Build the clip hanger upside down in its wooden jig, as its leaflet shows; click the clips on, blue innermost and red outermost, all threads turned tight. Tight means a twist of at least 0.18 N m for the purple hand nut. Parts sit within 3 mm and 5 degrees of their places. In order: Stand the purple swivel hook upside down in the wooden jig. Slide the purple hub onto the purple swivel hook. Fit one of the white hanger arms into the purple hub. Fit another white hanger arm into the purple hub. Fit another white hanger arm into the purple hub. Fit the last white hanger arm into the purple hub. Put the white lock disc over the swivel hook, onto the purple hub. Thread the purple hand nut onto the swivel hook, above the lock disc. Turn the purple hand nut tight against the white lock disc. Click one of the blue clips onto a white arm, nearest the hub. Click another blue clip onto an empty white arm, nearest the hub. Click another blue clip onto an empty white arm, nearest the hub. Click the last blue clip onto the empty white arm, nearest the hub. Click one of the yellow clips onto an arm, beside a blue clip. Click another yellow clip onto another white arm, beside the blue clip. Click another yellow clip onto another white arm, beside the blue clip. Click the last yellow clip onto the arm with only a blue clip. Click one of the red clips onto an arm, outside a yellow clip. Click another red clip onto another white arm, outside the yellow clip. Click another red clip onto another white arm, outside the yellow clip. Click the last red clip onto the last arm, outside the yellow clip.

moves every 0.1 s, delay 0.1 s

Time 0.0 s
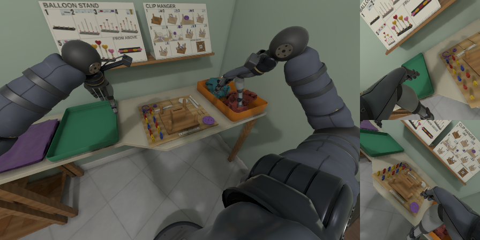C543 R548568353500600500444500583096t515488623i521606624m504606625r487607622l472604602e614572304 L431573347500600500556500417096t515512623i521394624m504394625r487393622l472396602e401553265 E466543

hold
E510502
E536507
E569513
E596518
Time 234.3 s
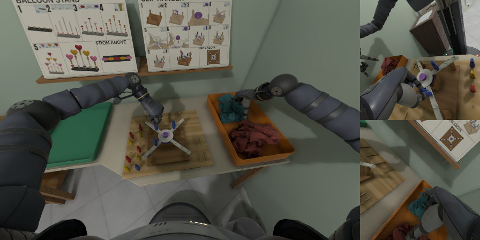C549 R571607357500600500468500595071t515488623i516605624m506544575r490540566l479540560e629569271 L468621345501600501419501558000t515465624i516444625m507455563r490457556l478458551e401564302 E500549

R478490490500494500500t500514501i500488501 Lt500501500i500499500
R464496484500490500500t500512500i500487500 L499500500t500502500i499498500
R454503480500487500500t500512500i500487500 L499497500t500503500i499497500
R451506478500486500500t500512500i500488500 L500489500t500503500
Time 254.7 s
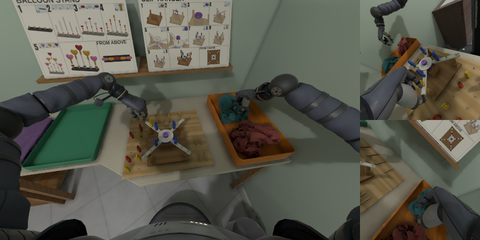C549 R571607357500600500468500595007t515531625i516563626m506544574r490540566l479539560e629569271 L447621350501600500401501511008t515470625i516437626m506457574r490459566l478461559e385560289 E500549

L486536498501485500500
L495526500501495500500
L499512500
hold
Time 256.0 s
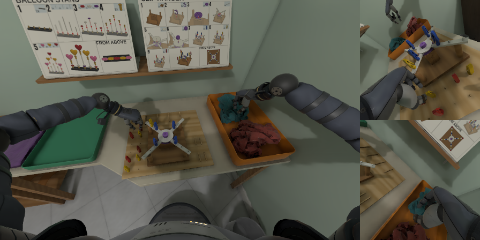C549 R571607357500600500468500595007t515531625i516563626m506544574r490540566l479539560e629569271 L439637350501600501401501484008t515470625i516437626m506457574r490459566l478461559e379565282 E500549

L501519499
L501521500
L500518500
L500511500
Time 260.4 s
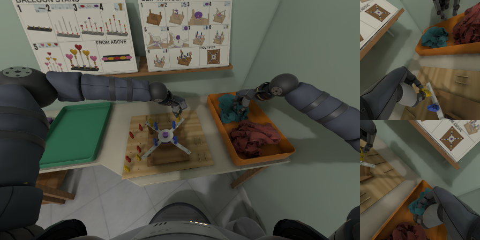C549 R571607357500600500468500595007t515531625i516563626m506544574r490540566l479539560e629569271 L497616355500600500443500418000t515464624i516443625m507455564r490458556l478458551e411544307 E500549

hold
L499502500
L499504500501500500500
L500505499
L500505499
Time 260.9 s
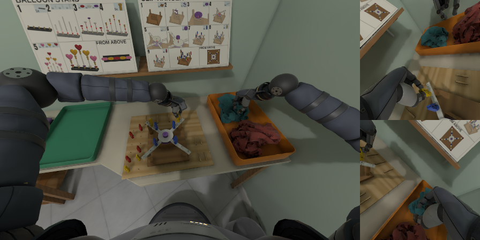C549 R571607357500600500468500595007t515531625i516563626m506544574r490540566l479539560e629569271 L497617355500600500443500418000t515464624i516443625m507455564r490458556l478458551e411545307 E500549

L500505499
L500505500
L500505500
L500505500
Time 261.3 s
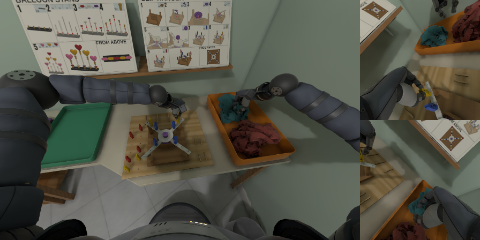C549 R571607357500600500468500595007t515531625i516563626m506544574r490540566l479539560e629569271 L497619355500600501443500418000t515464624i516443625m507455564r490458556l478458551e411546307 E500549

L500504500
hold
hold
hold
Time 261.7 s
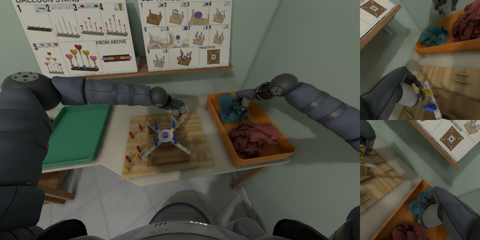C549 R571607357500600500468500595007t515531625i516563626m506544574r490540566l479539560e629569271 L497621355500600501443500418000t515464624i516443625m507455564r490458556l478458551e411547308 E500549

L499502500
L499505500
L500507500
L500508499
L499509499
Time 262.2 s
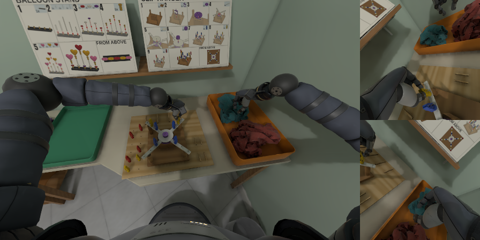C549 R571606357500600500468500595007t515531625i516563626m506544574r490540566l479539560e629569272 L497621356500600501443501418000t515464624i516443625m507455564r490458556l478458551e411548308 E500549

L499510500t503486495m500500499r499499500
hold
hold
L498506500
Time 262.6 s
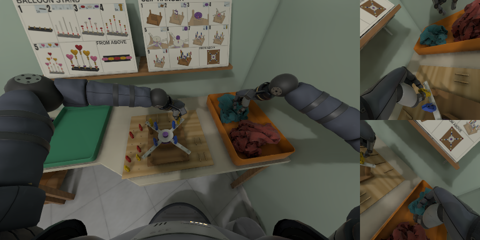C549 R571607357500600500468500595007t515531625i516563626m506544574r490540566l479539560e629569272 L497622356500600501443501418000t515464624i516443625m507455563r490457556l478458551e411549308 E500549

L498503500e501496500
L499500500
L500498499500500501500
hold
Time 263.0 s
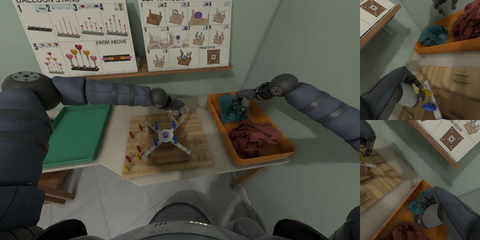C549 R571607357500600500468500595007t515531625i516563626m506544574r490540566l479539560e629569271 L497621356500600501443501418000t515464624i516443625m507455563r490457556l478458551e411547308 E500549

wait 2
L500499500
Lt502490497i501510497
Lt501497499i501503499
Lt500501500i500499500
Lt500502500i500498500
Lt500503500i499497500
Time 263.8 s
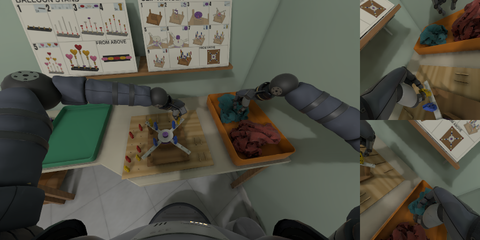C549 R571607357500600500468500595007t515531625i516563626m506544574r490540566l479539560e629569271 L497621355499600501443501418002t515465624i516441626m507455563r490457556l478458551e411547308 E500549

Lt500503500i499497500
Li499497500m500500502r500501502l500501501
Lt500502500i500498500m500501505r500503503l500501504
Lm500501504r500502506l500501503
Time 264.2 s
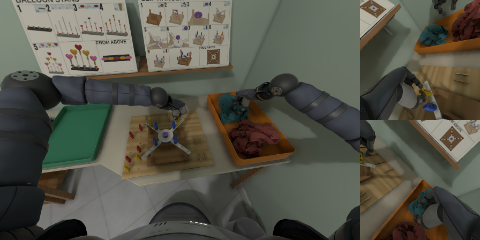C549 R571607357500600500468500595007t515531625i516563626m506544574r490540566l479539560e629569271 L497621355499600501443501418007t515468624i515438626m507455564r490458557l478459552e411547308 E500549

Lm500501507r500500504l501501505
Lm500500504r500500503
Lm499499504r500500502l500500503
L500498500m499500502r500500502l500500502
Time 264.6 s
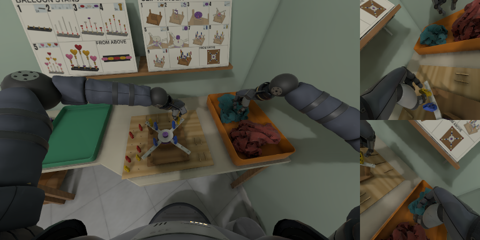C549 R571607357500600500468500595007t515531625i516563626m506544574r490540566l479539560e629569271 L497621355499600501443501418007t515469624i515437626m507457571r490459562l478460557e411547308 E500549

L500491500m500500502r500500502
L499482499m500500502r500500502
L498473498m500500502r500500502l501500501
L494470495500503500500
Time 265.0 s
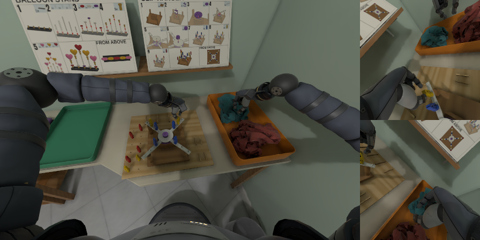C549 R571607357500600500468500595007t515531625i516563626m506544574r490540566l479539560e628569271 L496616355499600501443501418008t515469624i516437626m506456573r490459565l478460559e411545307 E500549

L480483484500509500500l501501501
L465500472499515500500e460497477
L457509466499519500500e453501470
L456511465499520499500e453507466
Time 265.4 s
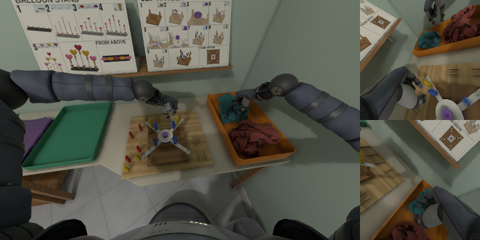C549 R571607357500600500468500595007t515531625i516563626m506544574r490540566l479539560e628569271 L486611347499600501431500428007t515469624i516437626m506457574r490459566l479461560e400541301 E500549

L457512464499519499500e456509463
L458512465499519500500
L458512465499519500500
L457513465499520500500
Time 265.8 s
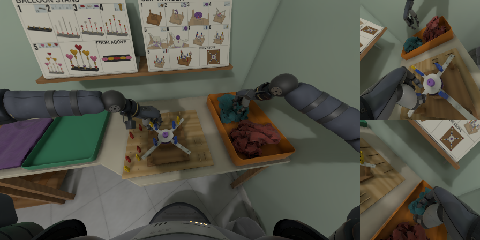C549 R571607357500600500468500595007t515531625i516563626m506544574r490540566l479539560e628569271 L468615331500600501413501451007t515469624i516437626m506457574r490459566l479461560e381544285 E500549

L456513465499520500500
L458515466499519500500
L466525471499515500500
L475535479499511501500
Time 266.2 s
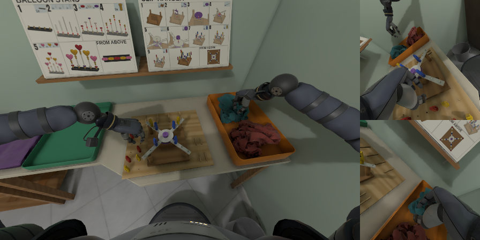C549 R571607357500600500468500595007t515531625i516563626m506544574r490540566l479539560e629569271 L450622316501600501403501476007t515469624i516437626m506457574r490459566l479461560e369551266 E500549

L487538490499506501500e498508499
L496534498e503505508
L499520500
hold
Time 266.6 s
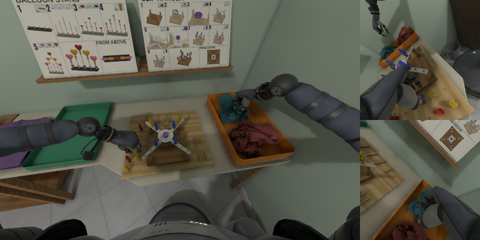C549 R571607357500600500468500595007t515531625i516563626m506544574r490540566l479539560e629569271 L445637312500600500401500484007t515469624i516437626m506457574r490459566l479461560e367556262 E500549

L500500499
hold
hold
hold
